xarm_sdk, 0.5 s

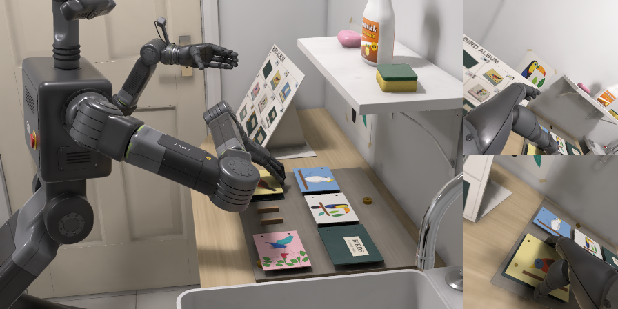R 479 -122 813, -4 13 -99, 92 -38 -9, 96, tips -1 6 125, 21 121 115, 4 122 116, -13 123 112, -28 116 93. L 483 100 1098, 17 -97 -18, -98 -15 -9, 96, tips 15 12 123, 21 -106 124, 4 -106 125, -13 -107 122, -28 -104 102. Base. Camera -217 -1505 1560, 38 83 -40, 90 -43 -3
right.set_servo_cartesian([479.1, -122.2, 812.6, -174.7, -6.0, 67.0])
right.set_gripper_position(850)
right.move_thumb(-0.8, 6.1, 124.7)
right.move_index(21.0, 121.3, 114.6)
right.move_middle(3.9, 122.3, 115.9)
right.move_ring(-12.6, 122.7, 112.0)
right.move_little(-28.2, 116.4, 93.0)
left.set_servo_cartesian([482.9, 99.8, 1098.5, -152.1, -78.3, -108.6])
left.set_gripper_position(850)
left.move_thumb(15.0, 12.0, 123.1)
left.move_index(21.1, -105.7, 124.2)
left.move_middle(4.0, -106.2, 125.3)
left.move_ring(-12.6, -106.9, 121.5)
left.move_little(-28.1, -104.4, 102.2)
base.move(0.0, 0.0, 0.0)

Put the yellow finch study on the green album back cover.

right.set_servo_cartesian([479.4, -120.5, 806.3, -174.7, -6.0, 67.0])
right.set_gripper_position(762)
right.move_thumb(-0.5, 14.8, 125.6)
right.move_index(20.9, 119.6, 115.5)
right.move_middle(3.9, 120.2, 116.5)
right.move_ring(-12.6, 120.5, 113.1)
right.move_little(-28.7, 117.3, 93.0)
left.set_servo_cartesian([483.1, 99.9, 1098.4, -152.0, -78.3, -108.7])
